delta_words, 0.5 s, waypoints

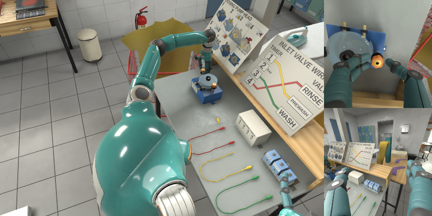R 404 623 220, 66 7 74, 75 -4 -66, 126, tips 0 -75 146, 12 74 147, -12 74 147. L 247 911 1090, -1 100 0, -44 0 90, 34, tips 0 26 146, 12 -25 146, -12 -25 147. Base. Camera 1050, -1 76 65, 100 1 0

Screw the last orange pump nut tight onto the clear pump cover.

R right 0 L left 1 near 1 tipaway 1 ccw 59 close 1t500501500i500500500m500500500
